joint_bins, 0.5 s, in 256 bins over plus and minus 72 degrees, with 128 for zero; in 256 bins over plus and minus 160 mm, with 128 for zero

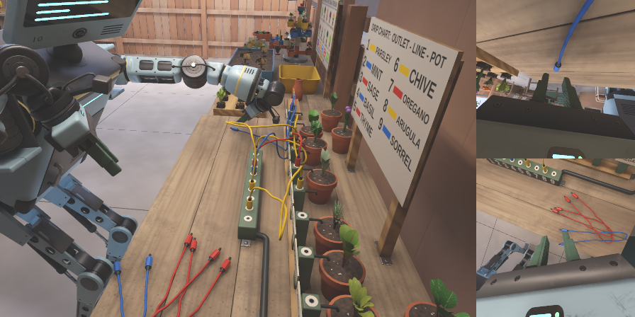R joints 130 84 -60 128 108 -92 14, 403 -344 1065, 38 25 -89, 55 -83 1, 27. L joints 125 14 -138 26 117 -115 -26, 577 382 854, -62 34 -71, -48 -88 0, 27. Torso joints 339. Base. Camera 690 -810 1370, -9 86 -50, 99 11 2

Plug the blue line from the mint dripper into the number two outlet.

128 128 128 128 128 128 128 63 129 136 136 142 122 132 136 63 128 128 128 128
